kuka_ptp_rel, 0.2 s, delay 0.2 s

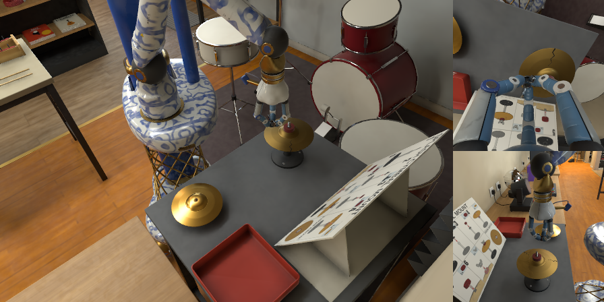R joints -44 18 0 107 1 55 -50, 366 292 188, 0 1 -100, -6 100 1, 11, tips 0 -16 146, 11 6 146, -11 6 146. Torso joints 505. Base. Camera 1015 -16 824, -67 16 -72, 33 94 -9

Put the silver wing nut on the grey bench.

PTP_REL {A1 3.91, A2 -1.91, A3 -1.35, A4 5.57, A5 0.31, A6 -3.62, A7 -5.47}
GRIP(0.0)
